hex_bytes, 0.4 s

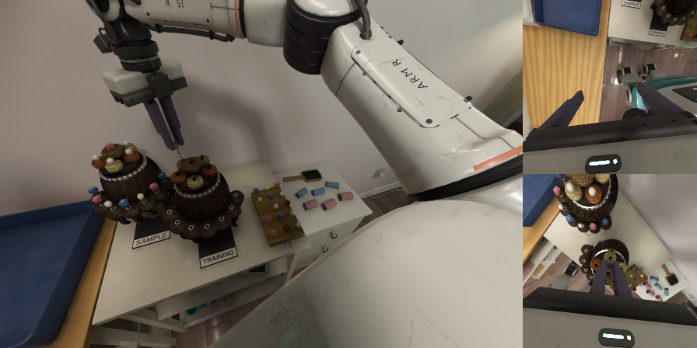R -217 257 370, -1 100 0, 57 0 82, 14. L -333 87 -140, 0 100 0, 83 0 56, 128. Base. Head -34 45. Camera 599, 0 71 71, 100 0 0

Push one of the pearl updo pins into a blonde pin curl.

8048228F0800800800FFF800800800800800800000800800800800800
